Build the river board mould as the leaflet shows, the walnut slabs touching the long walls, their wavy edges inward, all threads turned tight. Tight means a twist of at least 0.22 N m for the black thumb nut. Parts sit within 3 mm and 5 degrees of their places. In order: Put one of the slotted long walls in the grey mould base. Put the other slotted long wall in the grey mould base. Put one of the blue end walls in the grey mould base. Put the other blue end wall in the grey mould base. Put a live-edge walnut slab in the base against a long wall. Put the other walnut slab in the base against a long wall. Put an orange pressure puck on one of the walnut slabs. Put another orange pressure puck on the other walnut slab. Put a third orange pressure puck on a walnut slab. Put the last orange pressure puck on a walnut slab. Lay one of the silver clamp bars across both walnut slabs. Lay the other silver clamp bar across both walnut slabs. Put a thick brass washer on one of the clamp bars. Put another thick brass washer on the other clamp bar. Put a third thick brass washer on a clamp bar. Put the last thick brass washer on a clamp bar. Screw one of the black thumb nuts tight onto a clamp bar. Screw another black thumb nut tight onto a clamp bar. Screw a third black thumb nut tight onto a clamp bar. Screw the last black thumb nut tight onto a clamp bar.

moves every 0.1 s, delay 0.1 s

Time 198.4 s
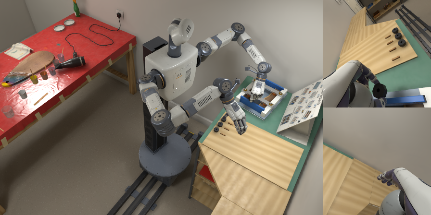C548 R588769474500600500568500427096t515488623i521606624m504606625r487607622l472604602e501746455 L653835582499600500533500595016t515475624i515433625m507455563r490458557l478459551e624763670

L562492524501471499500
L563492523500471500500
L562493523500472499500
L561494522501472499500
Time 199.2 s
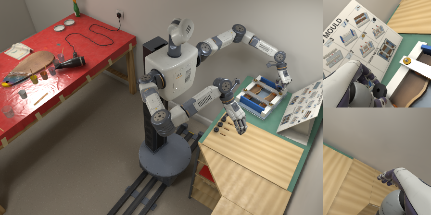C548 R588769474500600500568500427096t515488623i521606624m504606625r487607622l472604602e501746456 L703830601499600500455500589016t515475624i515433625m507455563r490457556l478459551e627765666

L508513502
hold
L500500500500500500500
L499500500
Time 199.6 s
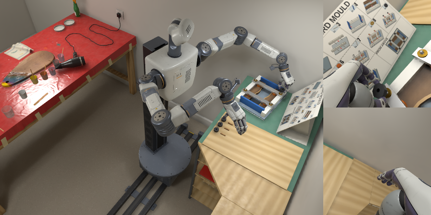C548 R589769474500600500568500427096t515488623i521606624m504606625r487607622l472604602e501746456 L708835603500600500447500585016t515475624i515433625m507455563r490457556l478459551e629767663

hold
hold
L500504499
L499507498500500499500
L499508498
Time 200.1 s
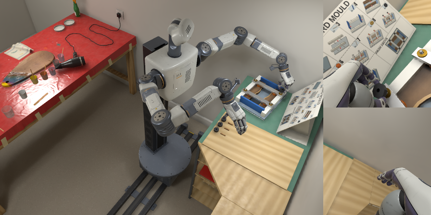C548 R588769474500600500568500427096t515488623i521606624m504606625r487607622l472604602e501746455 L708836603500600500447500585016t515475624i515433625m507455563r490457556l478459551e629767663

L500507500
hold
hold
hold
hold
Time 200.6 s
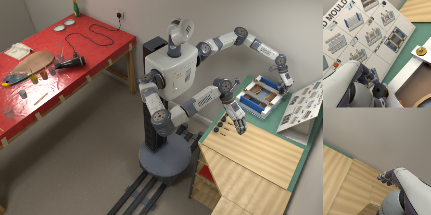C548 R588769474500600500568500427096t515488623i521606624m504606625r487607622l472604602e501746456 L708838603500600500447500585016t515475624i515433625m507455563r490457556l478459551e629768663

Lt500495499i501505499
L500500500t500499500i500500501
L500500499t500502500i500498500
L498500499t500504500i500496500
L488500501t500507500i500493499m500501503r500501502l500501501
L477499506t500506500i500493500m500501507r501503503l501503503
L477499513m500502507r500502506l501502505
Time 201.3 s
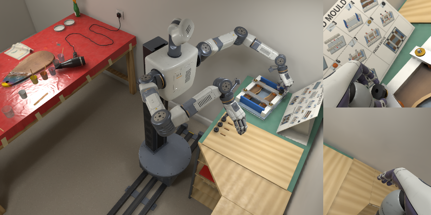C548 R589769474500600500568500427096t515488623i521606624m504606625r487607622l472604602e501746455 L706838603500600500447500585022t515479624i515428625m507455563r490458556l478459551e628767664

L483500520t500501500m500500506r500501504
L494501521m500500505r500500503l500500502
L503501520r500500502l500500502
L513500515i499505500r500500502
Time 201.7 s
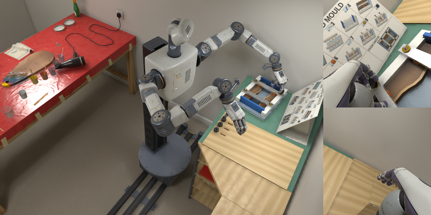C548 R588769474500600500568500427096t515488623i521606624m504606625r487607622l472604602e500746455 L699838608500600500448500585029t515483624i516420626m507457572r490460562l479461556e623762671

L522501512r500500502
L527501503r500500502l501500502
L526503493i497492500r500500502
L518503484i497489500
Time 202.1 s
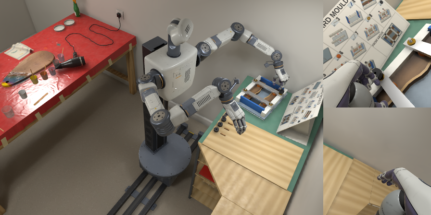C548 R588768474500600500568500427096t515488623i521606624m504606625r487607622l472604602e501746455 L705837614501600500448500585023t515483624i516433625m507457574r490460564l479461558e625764669

L509502480i498487501r500500501l500500501
L498500481i499490501
L489499485i500494500
L482499493i501501500
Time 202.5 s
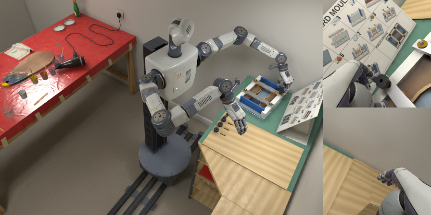C548 R589769474500600500568500427096t515488623i521606624m504606625r487607622l472604602e501746456 L709838607500600500447500585029t515482624i514421625m507457574r490460566l479461559e629767664

L479500500i501504500
L481501507i501505500
L484501513i502508500
L492501518i501510500
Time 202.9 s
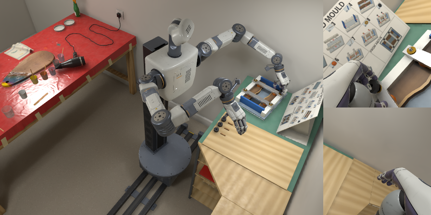C548 R589769474500600500568500427096t515488623i521606624m504606625r487607622l472604602e500746456 L702838605501600500447500585031t515483624i514417625m507457574r490460566l479461560e625764668

L502501519i500511499
L513501515
L522501510i499504499
L525502501i498498501
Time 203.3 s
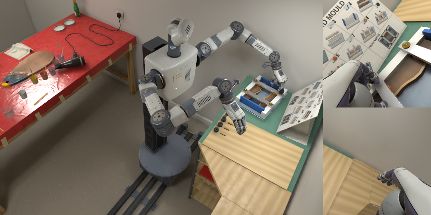C548 R588769474500600500568500427096t515488623i521606624m504606625r487607622l472604602e501746455 L700838612500600500448500585024t515483624i517430624m507457574r490460566l479461560e623762671

L524502493i498492502
L517502486i498489502
L509502481i498486502
L498501481i499487501
